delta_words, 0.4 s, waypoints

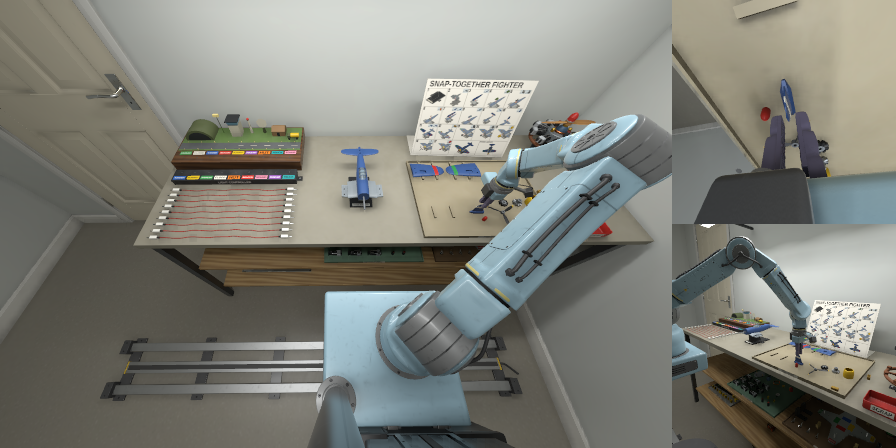R 545 657 496, 0 100 -1, -1 1 100, 13. Base. Camera 722, 0 85 53, 100 0 0

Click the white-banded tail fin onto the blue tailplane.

R left 1 down 23
